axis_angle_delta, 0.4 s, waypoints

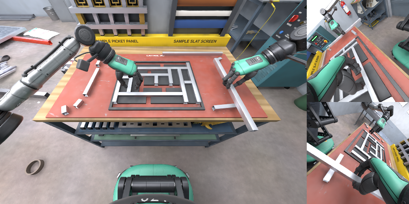R 519 -359 78, 0 0 -100, 0 100 0, 15, tips 15 31 124, 23 61 125, 6 61 125, -10 42 56, -22 42 51. L 508 100 86, 0 0 -100, 1 100 0, 31, tips 15 -24 124, 24 -70 125, 6 -70 125, -10 -41 66, -21 -39 60. Base. Head 0 41. Camera 193 1 426, 56 0 -83, 0 -100 0

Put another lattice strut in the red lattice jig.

right position: 0.0 -0.1 0.0; rotation: 0.92 -0.23 -0.33 0.1; gripper: 0.1; thumb: 0.1 1.2 -0.3; index: -0.1 -0.6 -0.2; middle: -0.1 -0.6 -0.2; ring: 0.0 0.0 0.0; little: 0.1 0.0 0.1
left position: 0.0 0.0 0.0; rotation: -0.54 -0.84 0.05 0.2; gripper: 3.1; thumb: 0.0 0.0 0.0; index: 0.0 0.0 0.0; middle: 0.0 0.0 0.0; ring: 0.0 0.0 0.0; little: -0.1 0.0 0.0
base: -3.7 4.2 0.0
head: 0.1 -0.1
